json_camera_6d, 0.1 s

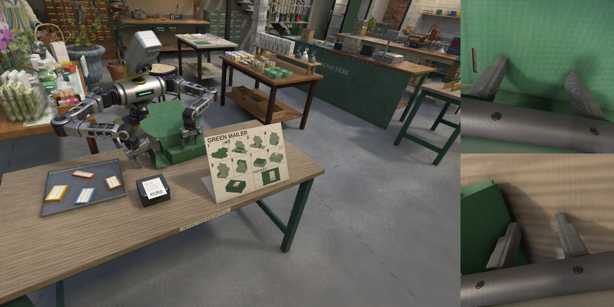R -444 48 1261, 22 72 66, -80 52 -30, 46. L -244 -52 1451, -11 79 60, -80 29 -52, 75. Base. Camera 806, 7 -82 -56
{"right": {"position": [-0.444, 0.048, 1.261], "rotation": [0.557, 0.463, -0.689, -0.802, 0.516, -0.301], "gripper": 0.046}, "left": {"position": [-0.244, -0.052, 1.451], "rotation": [0.585, 0.540, -0.605, -0.804, 0.289, -0.520], "gripper": 0.075}, "base": [0.000, 0.000, 0.000]}

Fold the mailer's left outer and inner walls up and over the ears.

{"right": {"position": [-0.425, 0.034, 1.267], "rotation": [0.530, 0.423, -0.735, -0.732, 0.665, -0.145], "gripper": 0.048}, "left": {"position": [-0.245, -0.041, 1.459], "rotation": [0.586, 0.548, -0.597, -0.803, 0.291, -0.521], "gripper": 0.075}, "base": [0.000, 0.000, 0.000]}
